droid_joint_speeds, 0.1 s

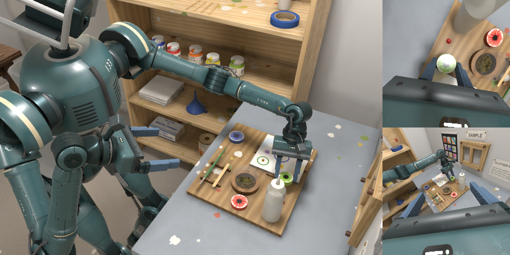R joints 38 23 -7 139 -113 91 5, 397 -78 1170, 51 77 -38, 84 -54 3, 110. L joints 65 25 -48 49 -109 85 -61, 629 222 895, 9 -34 -93, -96 -27 0, 45. Torso joints 409. Base. Camera 753 -504 1726, -40 62 -67, 85 52 -3

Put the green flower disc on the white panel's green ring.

[0.01, 0.00, 0.00, 0.00, 0.00, 0.00, 0.01, 0.00, -0.51, 0.46, 0.18, 1.18, -0.26, -0.12, 1.45, 0.67, -0.001, 0.000, 0.000, 0.00]
